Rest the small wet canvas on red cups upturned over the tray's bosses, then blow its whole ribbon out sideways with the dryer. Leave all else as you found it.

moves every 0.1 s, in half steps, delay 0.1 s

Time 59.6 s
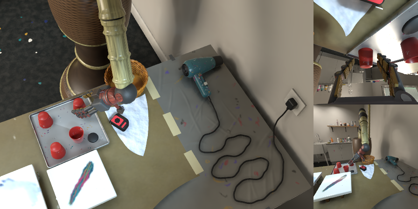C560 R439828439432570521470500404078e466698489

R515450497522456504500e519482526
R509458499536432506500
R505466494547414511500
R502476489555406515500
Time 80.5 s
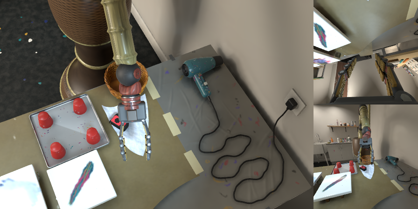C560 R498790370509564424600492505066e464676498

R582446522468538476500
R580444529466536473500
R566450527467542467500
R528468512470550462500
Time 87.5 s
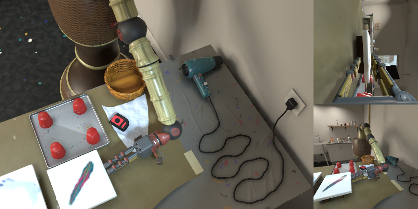C560 R472831369417512446490401493037e488761483

R476494490
R487494499
R497494502
hold
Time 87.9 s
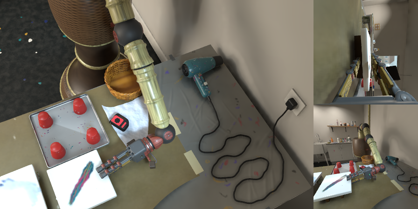C560 R467830366417513445489401493037e485761482

hold
hold
hold
R499492506
hold
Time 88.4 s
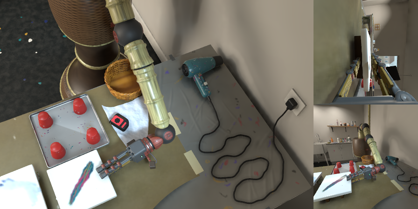C560 R467830366418513445489401493037e485761482

R499492506
hold
hold
hold
R499494506500500500472
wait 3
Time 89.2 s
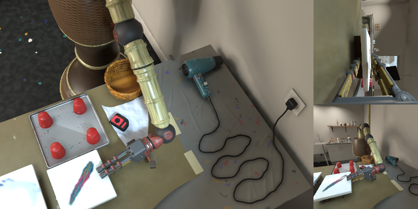C560 R467830366418513445489401493037e486761482

hold
hold
hold
hold
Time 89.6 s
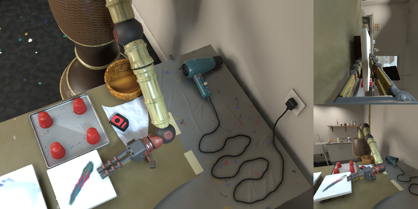C560 R467830366418513445489401493021e486761482

hold
hold
R499494506499500498500
R499488506500500500500e504498495
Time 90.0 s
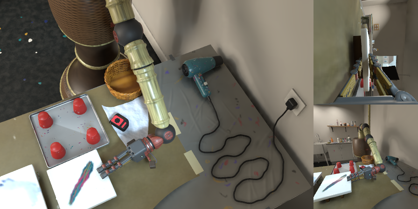C560 R467830366417511445491401494019e486762482

R499476506497500502500e507486490
R501464504495500506500e511478487
R500448503494500509500e513468483
R498434504493502510500e512464482
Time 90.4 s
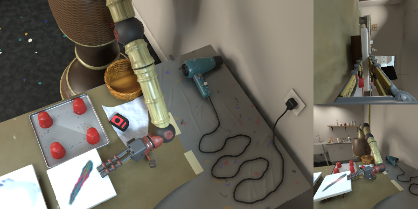C560 R467826366418507444494400496018e487757480

R497424507493500507500
R497426510496500505500
R494430516498496504500
R488442528497488502500
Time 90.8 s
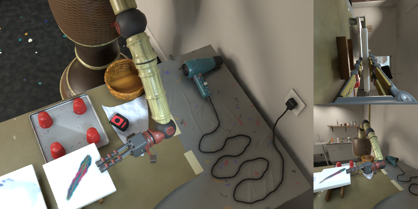C560 R467814366418501443499400500018e488741476

R482456540498482501500
R476470552500478503500
R471480560500472503500
R467490568498468501500
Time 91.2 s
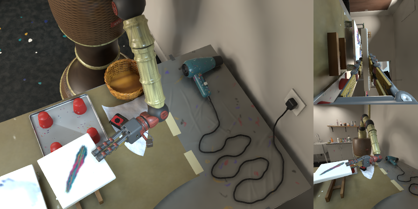C560 R463803374427500432499400500018e486719479

R462492571498466501500
R458494572498466501500
R458494569498466501500
R457496567497466502500
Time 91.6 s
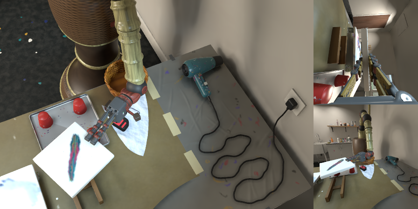C560 R456802389448501415499400500018e477704485

R456498566497464502500
R455496561497464502500
R454494560497464502500
R453496558497464502500
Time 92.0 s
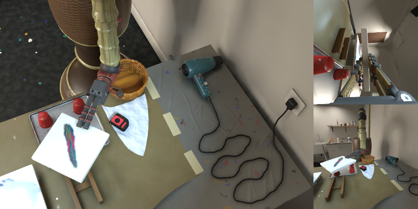C560 R448803402471501404499400499018e461699488

R450496558498464501500
R450496553498464501500
R448494552497464502500
R449494549497464502500
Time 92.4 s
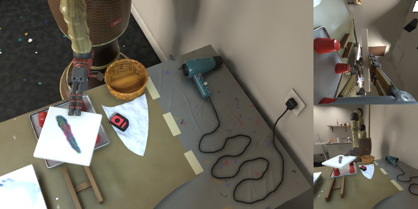C560 R437803416502501400499400499018e436698490

R448496547497464502500
R448498544497464502500
R450504543497464500500e380518524
R452512539498466501500e392522518
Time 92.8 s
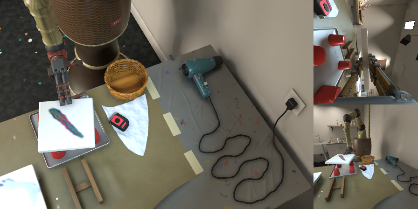C560 R427803427530501405500400499018e408698497

R454524535497468502500
R463536527497474502500
R473544517498484501500
R486548508498492501500
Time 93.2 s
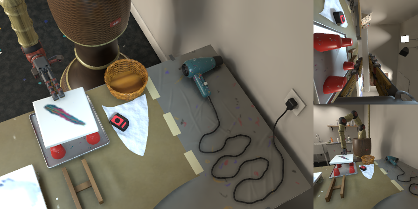C560 R419808435553500415499400500018e388705501

R492542503
R497530502
R498516501
R498504501
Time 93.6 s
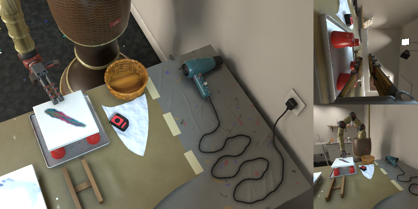C560 R417818436556500417500400500018e385714502

hold
hold
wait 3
R500498500
R502500499
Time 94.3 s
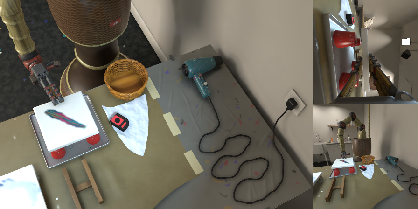C560 R416819436556500417500400500018e385715501

hold
hold
R500494503
hold
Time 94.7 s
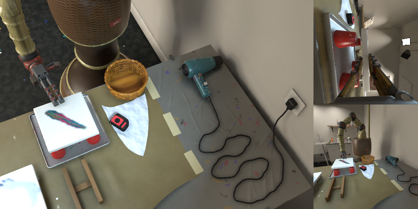C560 R417820436556500417500400500018e385716501

R500500503499498498500
R498508504498498497500
R498514504496498498500
R499516506
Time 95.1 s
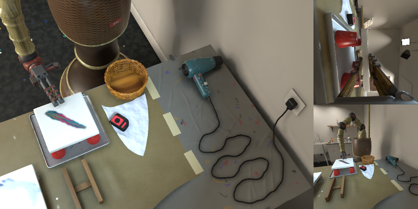C560 R416821436557499418499400501018e384718501

R501512504
R501506504
R500500503
hold
